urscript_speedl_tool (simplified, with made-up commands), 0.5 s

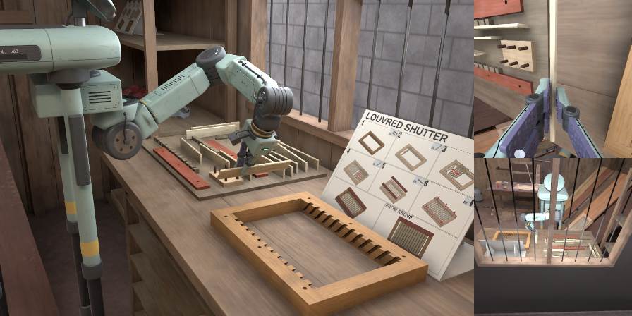R 23 426 1186, -28 85 46, 39 53 -75, 6. Base. Camera 541, 0 32 95, 100 -1 0

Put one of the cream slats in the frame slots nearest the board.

speedl(in_tool([-0.043, 0.237, -0.131, 0.22, -0.01, -0.01]), a=5)
rq_move(255)
set_base([0.000, 0.000, 0.000])
